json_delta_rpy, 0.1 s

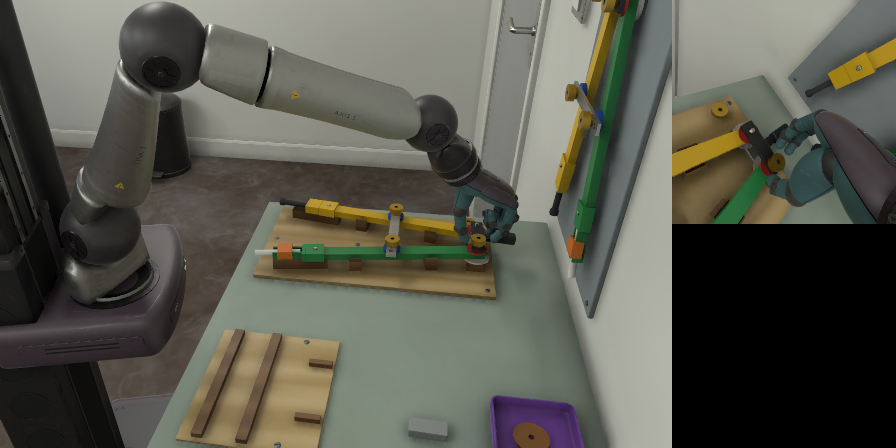R 650 -40 69, -2 -1 -100, 99 15 -2, 34, tips 15 22 124, 24 71 125, 6 71 125, -10 41 65, -22 39 59. Base. Camera 334 -785 593, 9 83 -54, 99 -12 -1

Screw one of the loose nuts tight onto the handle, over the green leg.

{"arm": {"position": {"x": -1.2, "y": -0.5, "z": -2.0}, "rotation": {"roll": 0.0, "pitch": 0.0, "yaw": 11.2}}}
